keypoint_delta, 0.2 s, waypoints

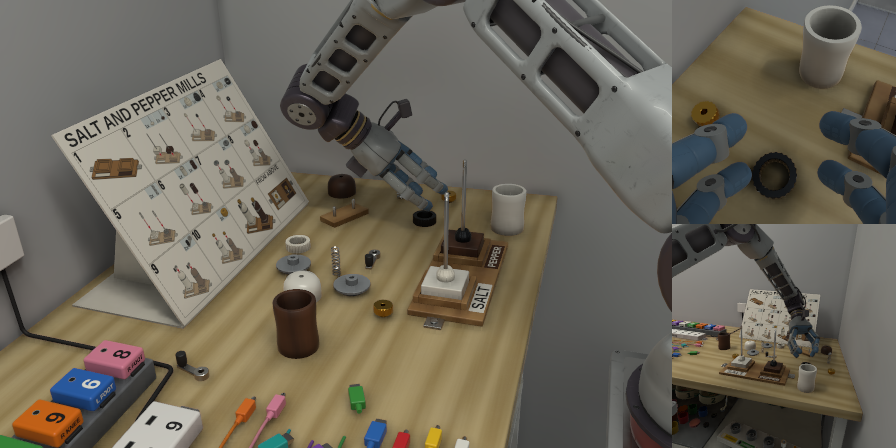R 127 458 1059, 73 68 8, 13 -1 -99, 47, tips 19 -31 147, 18 31 147, -18 31 147, -18 -31 147. Base. Camera 1376, -2 44 90, 100 6 0

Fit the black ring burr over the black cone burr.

R504515507498498506502498506i500500500m500500500r500500500 B500500500
